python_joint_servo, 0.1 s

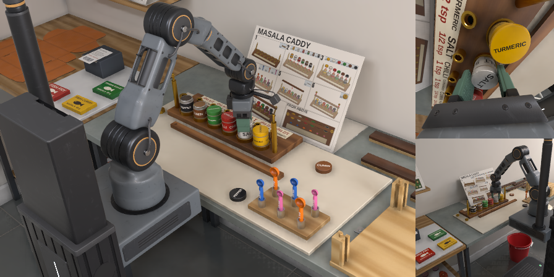R joints -1 29 110 0 41 56, 490 11 89, 1 0 -100, -81 -58 -1, 47. Torso joints 504. Base. Camera -668 -1101 1096, 56 62 -55, 70 -71 -9
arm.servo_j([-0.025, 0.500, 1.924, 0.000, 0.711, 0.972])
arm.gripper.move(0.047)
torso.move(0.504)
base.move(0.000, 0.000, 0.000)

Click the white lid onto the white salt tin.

arm.servo_j([-0.025, 0.496, 1.930, 0.001, 0.714, 0.974])
arm.gripper.move(0.037)
torso.move(0.503)
